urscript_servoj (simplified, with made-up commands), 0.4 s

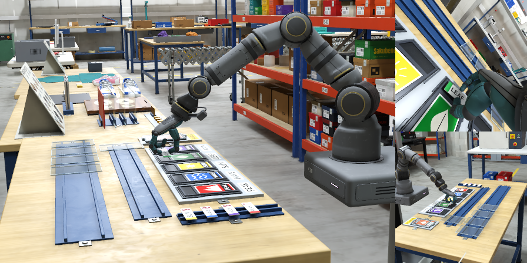R joints 41 35 27 94 -15 18 -12, 578 -149 17, 0 -7 -100, 100 0 0, 10, tips 14 22 91, 15 53 92, 5 36 61. Torso joints 499. Base. Camera 849 1494 423, -21 -96 -20, -97 22 -2
servoj([0.7190, 0.6194, 0.4775, 1.6442, -0.2660, 0.3122, -0.2027])
rq_move(224)
set_thumb([0.014, 0.022, 0.091])
set_index([0.015, 0.053, 0.092])
set_middle([0.005, 0.036, 0.061])
set_torso([0.499])
set_base([0.000, 0.000, 0.0000])

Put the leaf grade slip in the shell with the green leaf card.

servoj([0.7035, 0.6272, 0.4614, 1.6431, -0.2665, 0.3020, -0.1833])
rq_move(229)
set_thumb([0.014, 0.023, 0.090])
set_index([0.015, 0.051, 0.091])
set_base([0.000, 0.000, 0.0001])
